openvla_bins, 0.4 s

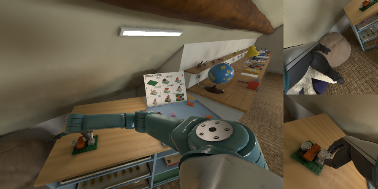R -303 233 569, -1 86 51, -27 -49 83, 25, tips 15 27 124, 24 68 125, 7 68 125. L -502 451 -30, 0 86 51, 62 40 -67, 96, tips 15 12 123, 21 -106 124, 4 -106 125. Base. Head -55 30. Camera 567, 0 -86 -51

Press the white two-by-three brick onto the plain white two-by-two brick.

127 140 135 128 130 127 29 129 128 128 128 128 128 127 127 127 128 128 128 128 128 128 255 128 128 128 128 128 128 128 128 128 128 128 128 128 128
